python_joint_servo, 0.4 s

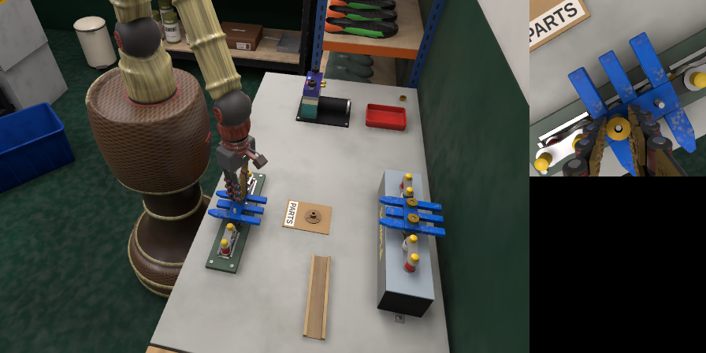R joints 42 8 40 100 0 31 168, 389 -325 879, 0 0 -100, -50 -86 0, 23. Torso joints 222. Base. Camera 562 -970 1623, -11 69 -72, 99 16 0
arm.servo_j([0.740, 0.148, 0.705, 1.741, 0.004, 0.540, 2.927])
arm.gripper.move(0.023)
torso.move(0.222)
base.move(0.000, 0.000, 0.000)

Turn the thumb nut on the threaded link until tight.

arm.servo_j([0.740, 0.146, 0.703, 1.741, 0.005, 0.544, 2.927])
arm.gripper.move(0.034)
